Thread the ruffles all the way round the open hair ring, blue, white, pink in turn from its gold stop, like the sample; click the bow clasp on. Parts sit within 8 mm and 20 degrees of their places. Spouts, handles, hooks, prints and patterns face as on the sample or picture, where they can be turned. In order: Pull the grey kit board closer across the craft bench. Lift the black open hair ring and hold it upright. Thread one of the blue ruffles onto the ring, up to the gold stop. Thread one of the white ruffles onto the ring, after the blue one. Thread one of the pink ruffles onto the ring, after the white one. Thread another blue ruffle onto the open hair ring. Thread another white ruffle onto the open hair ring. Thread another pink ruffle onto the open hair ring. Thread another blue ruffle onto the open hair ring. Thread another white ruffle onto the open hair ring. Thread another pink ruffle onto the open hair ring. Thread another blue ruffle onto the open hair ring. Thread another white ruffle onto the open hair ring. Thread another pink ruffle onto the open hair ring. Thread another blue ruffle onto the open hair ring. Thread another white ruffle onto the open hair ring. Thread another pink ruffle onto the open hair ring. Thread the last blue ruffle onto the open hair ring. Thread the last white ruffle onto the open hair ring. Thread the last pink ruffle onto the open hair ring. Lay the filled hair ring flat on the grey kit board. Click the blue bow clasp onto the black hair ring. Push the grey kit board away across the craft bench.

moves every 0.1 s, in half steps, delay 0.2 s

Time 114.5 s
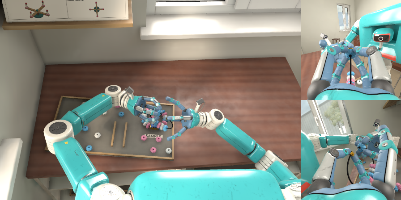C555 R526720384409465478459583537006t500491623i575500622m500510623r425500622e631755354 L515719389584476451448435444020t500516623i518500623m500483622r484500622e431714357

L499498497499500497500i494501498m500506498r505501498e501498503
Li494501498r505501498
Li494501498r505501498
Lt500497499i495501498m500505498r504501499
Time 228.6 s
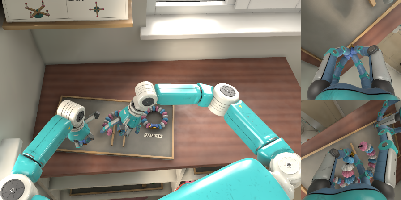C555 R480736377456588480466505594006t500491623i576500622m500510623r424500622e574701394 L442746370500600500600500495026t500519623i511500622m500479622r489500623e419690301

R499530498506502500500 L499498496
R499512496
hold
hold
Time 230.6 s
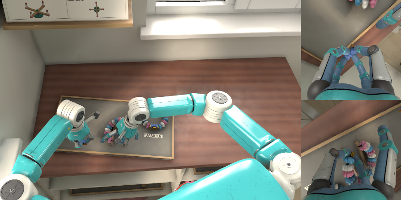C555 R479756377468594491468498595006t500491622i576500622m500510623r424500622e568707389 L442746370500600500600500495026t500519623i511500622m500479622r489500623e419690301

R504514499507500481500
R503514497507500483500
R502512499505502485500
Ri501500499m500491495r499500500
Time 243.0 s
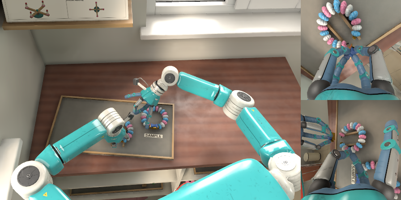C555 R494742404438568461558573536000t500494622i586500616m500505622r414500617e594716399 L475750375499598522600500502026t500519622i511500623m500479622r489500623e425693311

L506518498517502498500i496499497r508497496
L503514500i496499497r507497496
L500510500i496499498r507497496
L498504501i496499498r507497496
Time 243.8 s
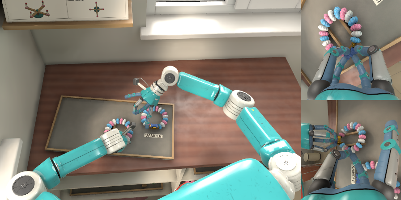C555 R494742404438568461558573536000t500494622i586500616m500505622r414500617e594716399 L477756375500590543600499501026t500519623i511500622m500480622r489500623e422699306

Li496499498r507497497
Li496499498r507497497
Li496499498r507497497
Li496499498r507497496
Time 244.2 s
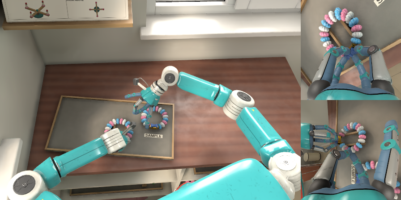C555 R494742404438568461558573536000t500494622i586500616m500505622r414500617e594716399 L477756376500590543600500501026t500519623i511500622m500480622r489500622e422699307

L502498499497500500500i496499498r507497496
L501496502494500500500i496499498r507497496
L501496504490500501500i496499498r507497497
L500496506484500500500i496499498r507498497
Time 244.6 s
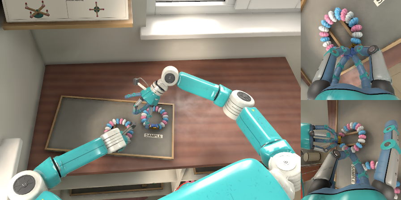C555 R494742404438568461558573536000t500494622i586500616m500505622r414500617e594716399 L477756376500590543600500501026t500519623i511500622m500480622r489500622e422699307

L500496503486500499500i496499498r507498497
Li496499498r507498496
Li496499498r507498496
Li496499498r507498496
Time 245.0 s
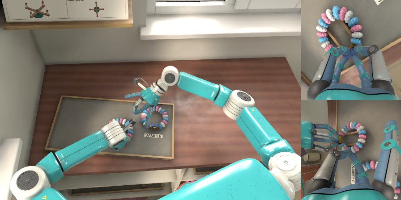C555 R494742404438568461558573536000t500494622i586500616m500505622r414500617e594716399 L477756377500594534600500501026t500519623i511500622m500480622r489500623e424697310

Li496499498r507498497
L501498502493500501500i496499498r507498497
L501496504483500502500i496499498r507498497
L501496507476500500500i496499498m500510496r507498497
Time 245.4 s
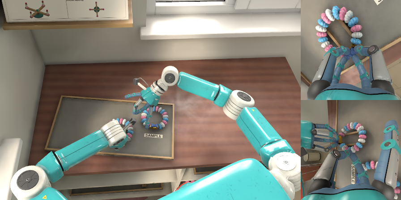C555 R494742404438568461558573536000t500494622i586500616m500505622r414500617e594716399 L477756377500594533600500501026t500519623i511500622m500480622r489500623e424697311

L499498508473500500500i496499498r507498497
L501496507473500500500i496499498r507498496
L502498506476500500500i496499498r507498496
L501498504479500500500i496499498r507498496
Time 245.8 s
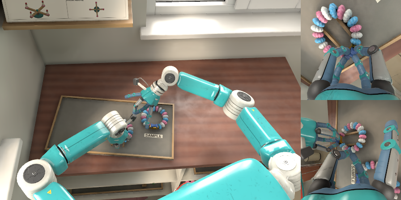C555 R494742404438568461558573536000t500494622i586500616m500505622r414500617e594716399 L477756378500598518600500501026t500519623i511500622m500480622r489500623e428696315

L500500503483500499500i496499498r507498497
L500500500489500499500i496499498r507498497
L500502500i495499498r507498497
L500500500498498501500i496499498r507498497
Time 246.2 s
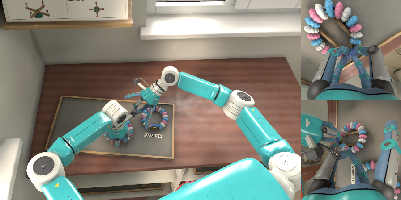C555 R494742404438568461558573536000t500494622i586500616m500505622r414500617e594716399 L477756379501600502600499501026t500519623i511500622m500480622r489500623e433696320

Li496499498r507498497
Li496499498r507498496
Li496499498r507498496
Li496499498r507498497
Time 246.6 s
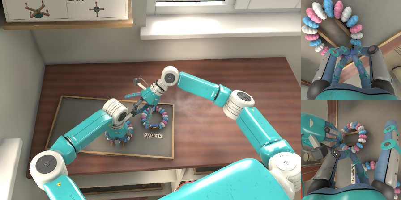C555 R494742404438568461558573536000t500494622i586500616m500505622r414500617e594716399 L477757379500600499600500502026t500519623i511500622m500480622r489500623e434696321

R496506495 Lt500496499i498500499m500505498r504499499
R488520492 Lt500501500i499500500m500501500r500500501
R478536490 L500498497t500502500i502500500m500499500r499500500
R471548485m500497499 Lt500503500i503500500m500497500r497500499
R473548484 Lt500504500i504500500m500496500r496500499
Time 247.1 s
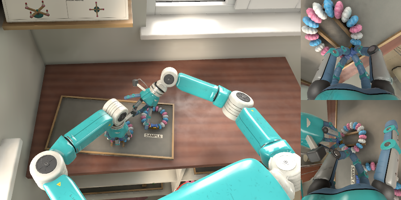C555 R493745403438568461558573536000t500494622i586500616m500505622r414500617e593717398 L477757379500600499600500502027t500520623i511500622m500479622r488500624e434696321

R479536489m500497498 Lt500505500i509500500m500495500r491500500
R485524492 Lt500505500i510500500m500497500r490500500
R491516492 Lt500504500m500500501r492500500
R495508494 L502490499t500502500i505500501m500502501
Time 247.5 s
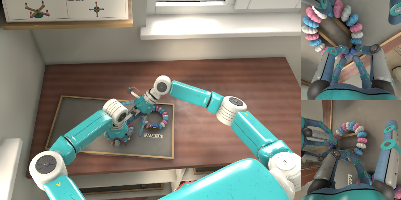C555 R487755400438568461558573536000t500494622i586500616m500505622r414500617e586722395 L477757379500600499600500502037t500525623i517500622m500474622r482500623e434696321

R497502497 L502476499
L502466499t500499500
L500464500t500497500
L500472500
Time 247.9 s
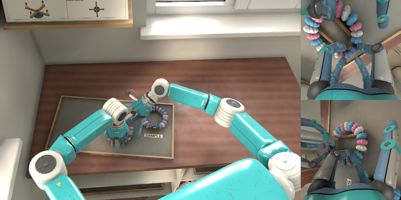C555 R485757400438568461558573536000t500494622i586500616m500505622r414500617e586722394 L477754379500600499600500502038t500527623i524500623m500475623r476500623e434694321

hold
L500494497
hold
hold
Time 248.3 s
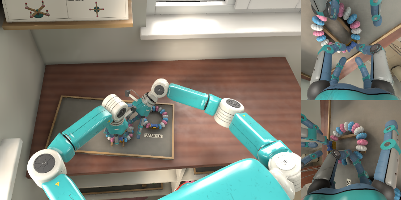C555 R485757400438568461558573536000t500494622i586500616m500505622r414500617e586722394 L477750379500600499600500502035t500524623i524500623m500476623r476500623e434692321

hold
L502500499t500498500i497500500m500503500r502500500
L503504500t500496500i495500500m500506500r504500500
L503506500t500496500i495500500r504500500
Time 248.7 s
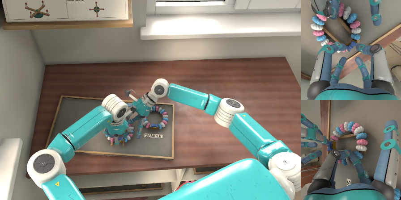C555 R485757400438568461558573536000t500494622i586500616m500505622r414500617e586722394 L477750379500600499600500502035t500524623i524500623m500476623r476500623e434692321

L503506500t500496500i495500500m500506500r505500500
Rt500502499 L502506499t500496500i495500500m500506500r505500500
L502504499t500496500i495500500m500506500r505500500
L503504500t500496500i494500499m500506499r505500500
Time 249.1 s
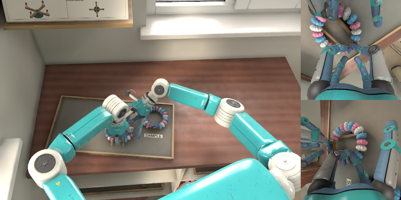C555 R485757400438568461558573536000t500494622i586500616m500505622r414500617e586722394 L477751379500600499600500501025t500520623i519500623m500481624r480500623e434693321

L503504500500498500500t500496500i494500499m500506499r505500500
L502506499t500496500i495500500r505500500
L502504499t500496500i496500500m500503500r505500500
L502502499t500496500r504500500
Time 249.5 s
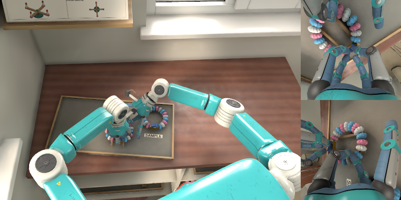C555 R485757400438568461558573536000t500494622i586500616m500505622r414500617e586722394 L477753379500600499600500502013t500515623i513500623m500488623r486500623e434694322

Lt500499500i497500499m500502499r503500499
Lt500496498i492500496m500508496r508500496
L502496499t500499500i499500499m500502499r502500499
Lt500496498i495500497m500506497r506500497
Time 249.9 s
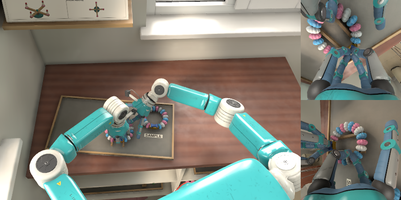C555 R485757400438568461558573536000t500494622i586500616m500505622r414500617e586722394 L478754379500600499600500502006t500511623i509500623m500491623r490500623e435695322

Rm500498499 Lt500494497i490500495m500510495r510500495
Lt500492496i488500494m500512493r512500493
L502502499t500498499i495500498m500506497r505500497
L502508499t500502501i502500501m500499501r498500501
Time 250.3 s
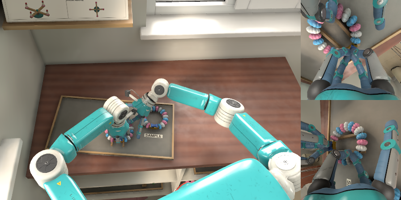C555 R485757400438568461558573536000t500494622i586500616m500505622r414500617e586722394 L478754380500600499600500502002t500508622i507500622m500493622r493500622e435695322

L500510497t500499500i497500499m500503499r503500499
L500514497m500504498
L499520498
L499524498t500500501i503500501m500499500r498500501
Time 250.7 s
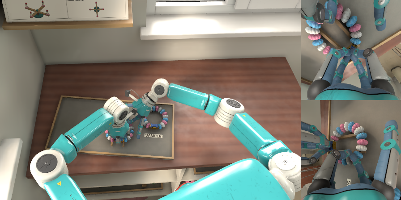C555 R485757400438568461558573536000t500494622i586500616m500505622r414500617e586722394 L478755379500600500600500502004t500509623i506500622m500492623r493500622e435695322

L499530498i503500502
L499532498i504500502r498500502
L499534498i504500503m500500501r497500503
Li505500504
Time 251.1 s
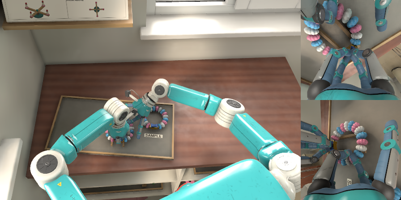C555 R486757399438568461558573536000t500494622i586500616m500505622r414500617e586722394 L478755380500600500600500502004t500508623i506500621m500491623r493500622e435696322

L499536498
Li506500504
Lr496500503
Li507500504
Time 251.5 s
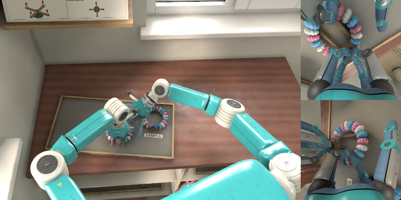C555 R486757399438568461558573536000t500494622i586500616m500505622r414500617e586722394 L478755380500600501600500502004t500508623i506500622m500491623r493500622e435696322

Li508500504
Li508500505r495500504
Li509500505
Lr494500504
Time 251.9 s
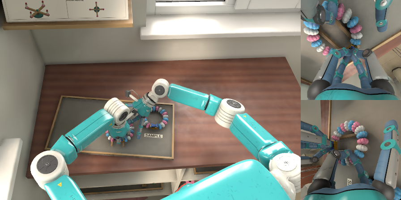C555 R486757399438568461558573536000t500494622i586500616m500505622r414500617e586722394 L478755380500600501600500502004t500508623i506500622m500491623r493500622e435696322

Li510500505
L497530500
L497520500i511500506r493500504
L497510500i512500506
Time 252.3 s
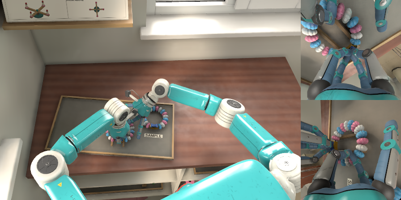C555 R486757399438568461558573537000t500494622i586500616m500505622r414500617e586722394 L478755379500600501600500502004t500509623i506500622m500491623r493500623e435696322

L497502500t500502501i514500506m500498501r491500504
R505488503 L497496497t500511500i512500500m500489500r481500503
R514474507 L497494497t500516499i510500496m500483499r472500501
R523458511 L500492497i507500496m500486499r480500499
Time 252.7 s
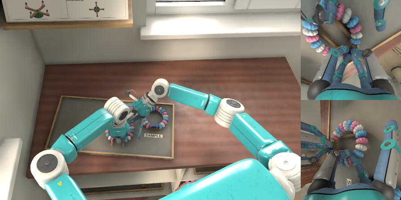C555 R485757400438568461558573536000t500494622i586500616m500505622r414500617e586722394 L478755380500600499600500502005t500509624i516500627m500491624r492500623e435695322

R530446516 L502490499i504500498m500492500r495500498
R538430522t500498500i501500499m500501500r495500496 L502490499t500502500r503500498
R549414529t500488501i505500496m500512502e540456524 L500490500r505500499
R555406532t500479501i509500493m500521502r489500491 L502490499
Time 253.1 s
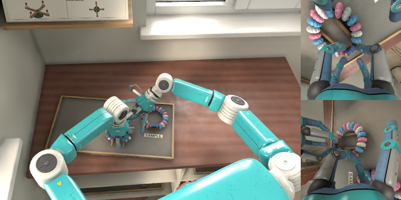C555 R491748403438568461558573536000t500494622i586500616m500505622r414500617e592717398 L478754380500600499600500502035t500525623i524500623m500476623r471500624e435694322

R555404532t500481500i509500493m500521501 L502490499
R542422524r492500493 L500490497
R530446516t500496500r497500497 L500492497
R518472508m500503500 L502492499
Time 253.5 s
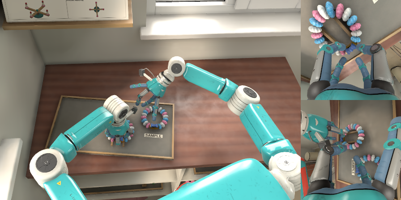C555 R502728410438568462558573536036t500474623i595500610m500524623r405500610e599708402 L478752380500600499600500502036t500525623i525500623m500476623r475500623e435694322

R507488502r498500498 L502490499
Rm500499500r498500498
Rt500501500
hold
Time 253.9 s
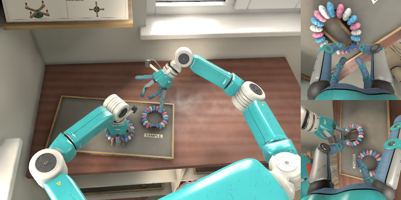C555 R505723412438568461558573536042t500472623i596500608m500528623r406500611e601706402 L478751380500600499600500502036t500525623i525500623m500476623r475500623e435693322

hold
Rr498500498 L502510499501502502500
L502524499503504500500
L502528499
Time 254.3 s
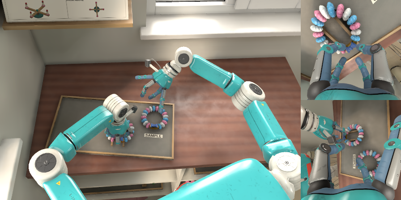C555 R505723412438568461558573536040t500473623i596500608m500527623r407500611e601706402 L478752380500600500600500502036t500525623i525500623m500476623r475500623e435693322

Rr498500498 L502524499500502500500
L502512499
Rr498500498
Rr498500498
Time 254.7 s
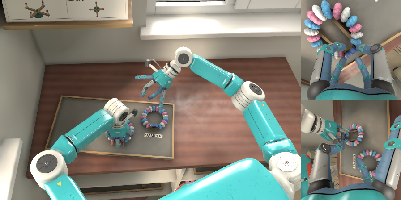C555 R505723412438568461558573536040t500473623i596500608m500527623r408500612e601706402 L478757380500600500600500500036t500525623i525500623m500476623r475500623e435696322

Rr496500496 Lt500496500i495500500m500505500r504500500
hold
Lt500496500i495500500m500505500r505500500
Lt500496500i495500500m500505500r505500500
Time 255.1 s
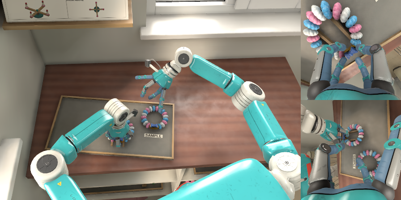C555 R505723412438568461558573536040t500473623i596500608m500527623r408500613e601706402 L478757380500600500600500500030t500522623i522500623m500478623r477500623e435696322

Lt500501500i495500500m500501500r505500500
Lt500501500i495500500r505500500
Li495500500m500500499r505500500
Li495500500r505500500
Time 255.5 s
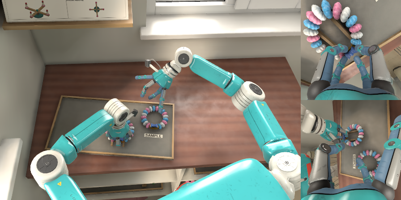C555 R505723412438568461558573536040t500473623i596500608m500527623r408500612e601706402 L478757380500600500600500500029t500522623i516500623m500480624r483500623e435696322

Li494500500r505500500
Lr505500500
Lt500497499i497500498m500504498r503500498
Lt500493497i491500494m500511496r509500495
